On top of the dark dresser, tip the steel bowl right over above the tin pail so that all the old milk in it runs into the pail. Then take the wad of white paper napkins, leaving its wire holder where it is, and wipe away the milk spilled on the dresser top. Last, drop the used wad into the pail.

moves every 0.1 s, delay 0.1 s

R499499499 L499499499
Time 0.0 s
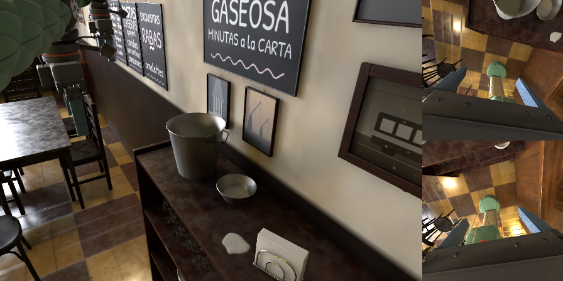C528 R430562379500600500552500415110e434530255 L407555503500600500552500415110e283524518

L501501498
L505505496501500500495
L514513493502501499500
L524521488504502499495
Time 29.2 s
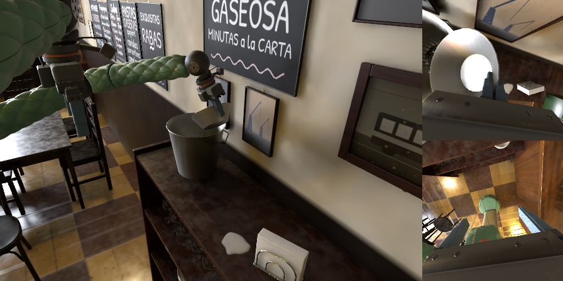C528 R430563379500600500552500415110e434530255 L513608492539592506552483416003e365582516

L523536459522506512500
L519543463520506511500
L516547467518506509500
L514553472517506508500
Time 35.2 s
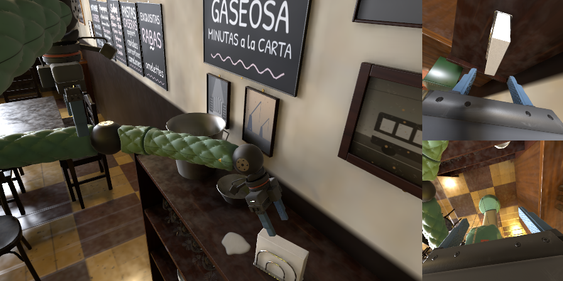C528 R430563379500600500552500415110e434529256 L549651393543584466562500578070e407612461

hold
hold
hold
hold
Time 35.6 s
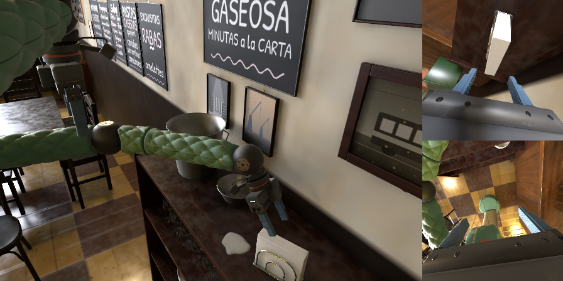C528 R430563379500600500552500415110e434529256 L549651393543584466562500578070e407612461

hold
hold
hold
hold
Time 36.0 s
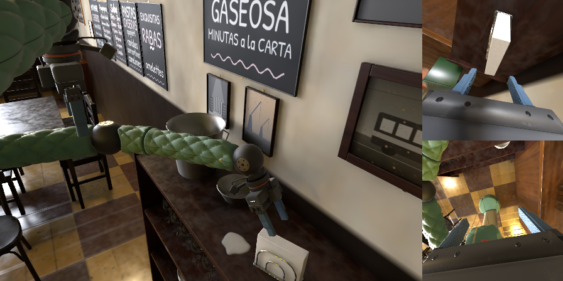C528 R430563379500600500552500415110e434529256 L549651393543584466562500578070e407612461

hold
hold
hold
hold
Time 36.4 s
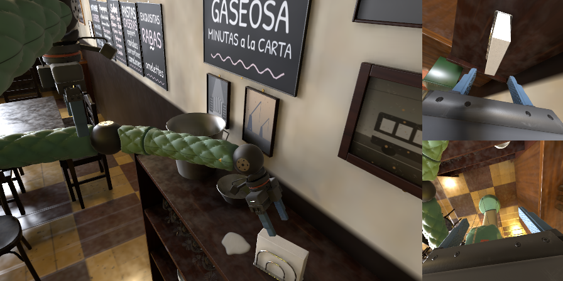C528 R430563379500600500552500415110e434529256 L549651393543584466562500578070e407612461

hold
hold
hold
hold
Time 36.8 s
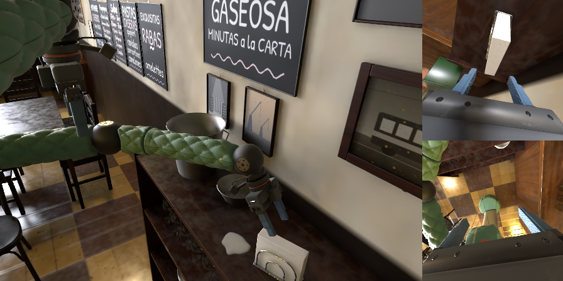C528 R430563379500600500552500415110e434529256 L549651393543584466562500578070e407612461

hold
hold
hold
hold
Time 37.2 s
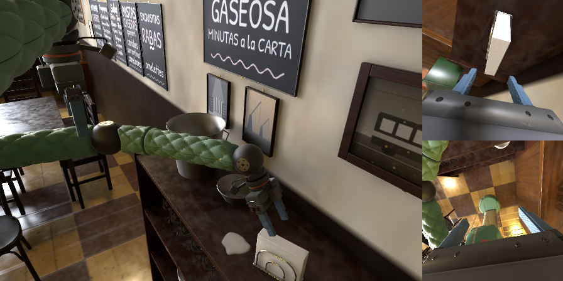C528 R430563379500600500552500415110e434529256 L549651393543584466562500578070e407612461

hold
hold
hold
hold
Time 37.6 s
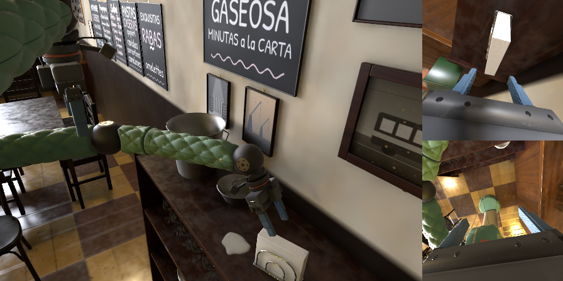C528 R430563379500600500552500415110e434529256 L549651393543584466562500578070e407612461

hold
hold
hold
hold
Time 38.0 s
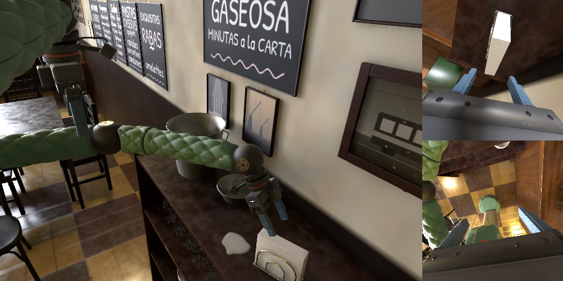C528 R430563379500600500552500415110e434529256 L549651393543584466562500578070e407612461

L497502501
L497509501
L497519501
L498528500
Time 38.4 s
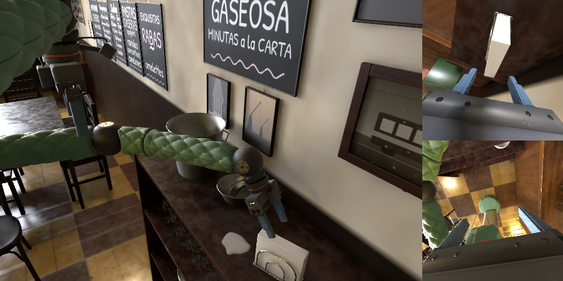C528 R430563379500600500552500415110e434529256 L549654393543584466562500578070e407613461

L498533501
L497532501
L497522501
L497512500
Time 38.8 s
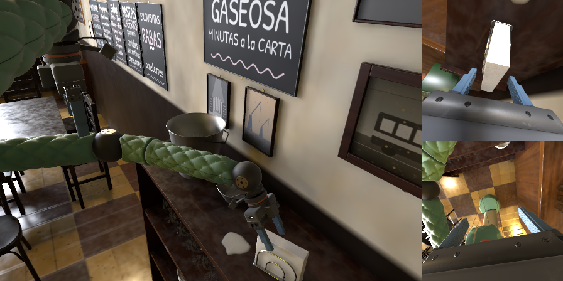C528 R430563379500600500552500415110e434529256 L549668394542584466562500578070e407620461

L498502500
L497499500
hold
L498498501501500500460
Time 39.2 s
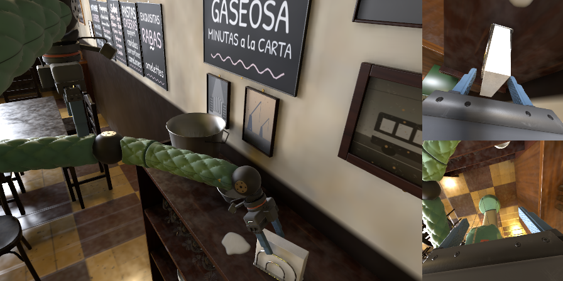C528 R430563379500600500552500415110e434529256 L549670394543584466562500578070e407622461

L498498501501500500460
L498498500500500500460
L498498500500500500460
L498498500500500500460
